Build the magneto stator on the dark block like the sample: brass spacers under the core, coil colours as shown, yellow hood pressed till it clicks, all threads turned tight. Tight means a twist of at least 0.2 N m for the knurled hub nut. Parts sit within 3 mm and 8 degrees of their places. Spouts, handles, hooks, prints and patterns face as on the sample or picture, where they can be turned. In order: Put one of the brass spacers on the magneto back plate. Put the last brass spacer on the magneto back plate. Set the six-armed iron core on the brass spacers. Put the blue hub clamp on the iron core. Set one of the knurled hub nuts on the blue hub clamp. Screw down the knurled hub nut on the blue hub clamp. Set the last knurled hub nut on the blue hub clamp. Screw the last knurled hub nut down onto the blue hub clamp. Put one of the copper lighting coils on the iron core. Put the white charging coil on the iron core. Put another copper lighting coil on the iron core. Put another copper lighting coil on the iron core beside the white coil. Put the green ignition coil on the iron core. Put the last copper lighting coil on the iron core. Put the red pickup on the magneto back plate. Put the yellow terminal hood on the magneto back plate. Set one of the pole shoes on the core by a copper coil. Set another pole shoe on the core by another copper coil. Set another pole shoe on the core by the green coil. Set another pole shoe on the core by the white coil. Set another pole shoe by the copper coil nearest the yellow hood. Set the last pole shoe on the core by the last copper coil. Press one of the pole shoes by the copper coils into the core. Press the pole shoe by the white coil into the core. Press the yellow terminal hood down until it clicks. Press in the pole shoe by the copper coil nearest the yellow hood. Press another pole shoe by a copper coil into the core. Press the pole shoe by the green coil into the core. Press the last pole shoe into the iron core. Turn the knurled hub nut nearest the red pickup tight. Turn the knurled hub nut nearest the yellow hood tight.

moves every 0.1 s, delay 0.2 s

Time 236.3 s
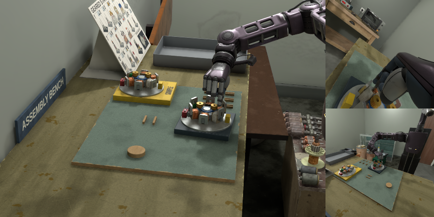C525 R545660593492593463463463415000t518537568i515538604m505537563r491533555l481532550e614606631

R499507499i499500500
R500508499i499500500
R501509499i500502501
R500511499
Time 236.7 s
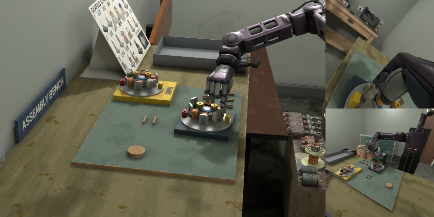C525 R546662593491592463462462416000t518537568i515538604m505537563r491533555l481532550e617607631

R499512499i500502501
R499513500i499502501
R499513499
R499513499
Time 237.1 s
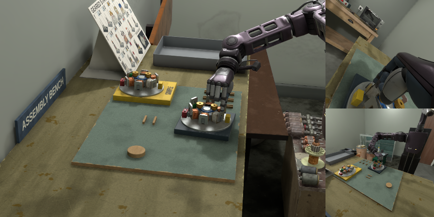C525 R546664593491592463462462416000t518537568i515540605m505537563r491533555l481532550e617607631

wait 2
R499512498
Ri500499500
R499510498
R499504498
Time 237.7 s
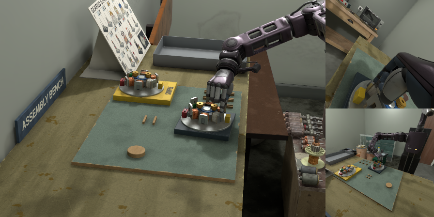C525 R546665593490592462462461416000t518537568i514541605m505537563r491533555l481532550e616607631

R500497499
R504493502
R509492507
R514498511
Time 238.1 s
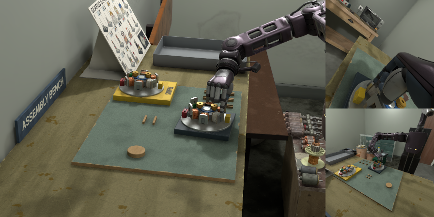C525 R546664593491592463462462416000t518537568i514540605m505537563r491533555l481532550e618607631

R515505512
R510512507
R504514502
R500512499
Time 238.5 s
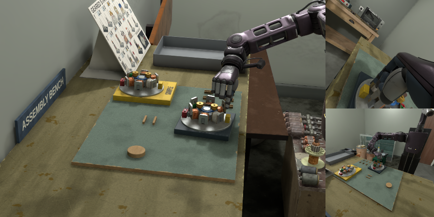C525 R552664598491592463462463416000t518537568i514540605m505537563r491533555l481532550e622607631

R499508499
R500508499
R500510500
R499511501
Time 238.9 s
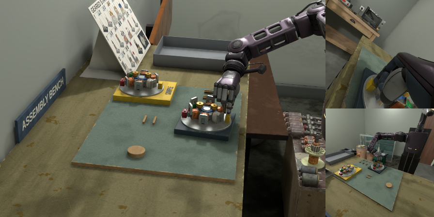C525 R552668598491592463462462416000t518537568i514540605m505537562r491533555l481532550e621607631

R499512502m501498501
R499513502
Rr500500501
Rm500498501
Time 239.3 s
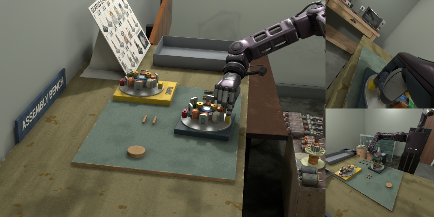C525 R552669598490592463462462415000t518537568i514540605m505538561r491534555l481532550e620608631

hold
R499510501
R499504501m500498502
R499496500
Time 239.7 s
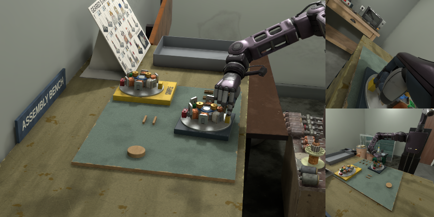C525 R552670598490592463462462415000t518537568i514540605m506537561r491534556l481532550e620608631

R499487500
R498478501m499498502
R496472508m499500500
R494474516m500501500
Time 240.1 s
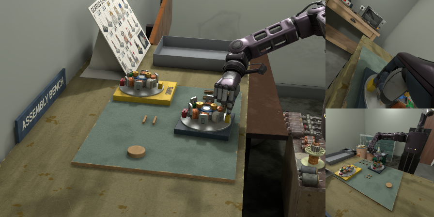C525 R552668598491593463462463415000t518537568i514540605m506536562r491534556l481532550e621607631

R494487517
R495502512
R497508505
R499508501
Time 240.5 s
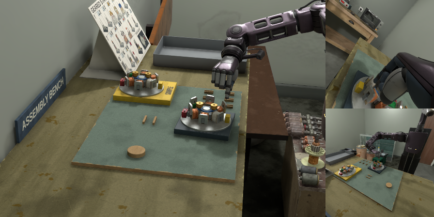C525 R550658604491593463462463416000t518537568i514540605m505536563r491534556l481532550e622606631

R500507499
R500508499
R500508499
R500509499
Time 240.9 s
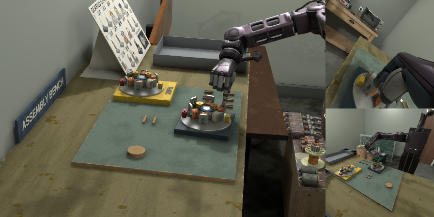C525 R549662605491592463462463416000t518537568i514540605m505536563r491534556l481532550e620607631

R500512499
R500514500
R500517500
R500519499
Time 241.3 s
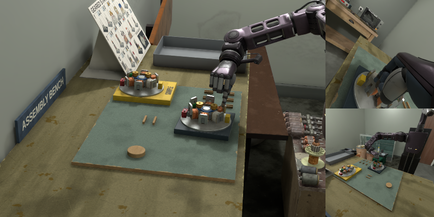C525 R549663605491592463462462416000t518537568i514543605m505536563r491534556l481532550e619607631

R500515498i501496499
Ri501496499
hold
Ri501495499
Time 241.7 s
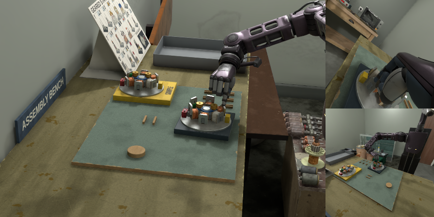C525 R549665605490592462462461416000t518537568i514543605m505536563r491534556l481532550e618608631

R501509499
R501504499i501494498
R500497499
R496491503501503499500
R491486509501506500500i501495498
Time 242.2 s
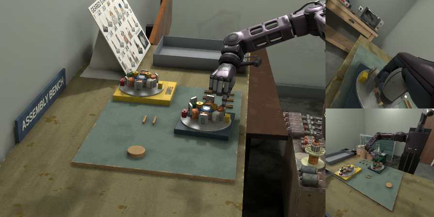C525 R549665605491592462462462416000t518537568i514542605m505536563r491534556l481532550e618608631

R484484516500510500500i500501500
R480485520500512500500i499503501
R483494516500510500500
R490503510501506500500
